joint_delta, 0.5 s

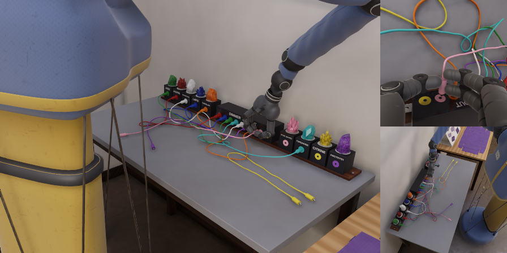R joints 70 69 -111 105 -35 -3 52, 609 -424 60, 15 34 -93, 38 84 37, 3, tips 0 -15 160, 15 8 161, -15 13 161. Torso joints 919. Base. Camera -837 -649 723, 86 30 -41, 34 -94 2

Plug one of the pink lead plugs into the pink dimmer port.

R487484502479513501497497t500524482i500482487m500479487 B500500500
